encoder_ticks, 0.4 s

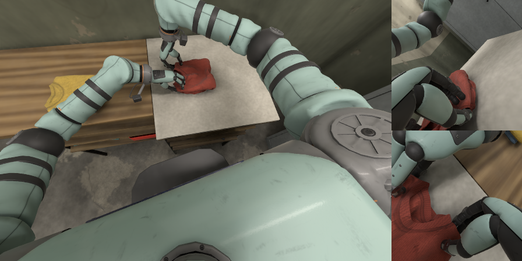R joints 75 35 -54 76 108 -109 4, 554 -118 32, -8 -50 -86, 13 85 -50, 19, tips 13 23 105, 17 54 105, 3 56 105. L joints 59 27 -53 86 122 -56 -46, 452 -93 24, -8 -49 -87, 14 86 -49, 17, tips 13 -23 105, 18 -52 106, 4 -54 105. Torso joints 203. Base. Head -20 63. Camera 139 -22 474, 26 -16 -95, -34 -94 6
2900,2442,1433,2907,3281,808,2099,19,13,23,105,17,54,105,3,56,105,2714,2356,1448,3023,3432,1415,1529,17,13,-23,105,18,-52,106,4,-54,105,203,0,0,2048,1818,2765

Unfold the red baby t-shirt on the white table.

2897,2445,1434,2908,3279,809,2095,4,13,32,105,17,45,105,3,49,105,2714,2352,1446,3021,3428,1418,1528,0,12,-32,105,18,-42,106,4,-46,106,203,0,0,2048,1818,2765
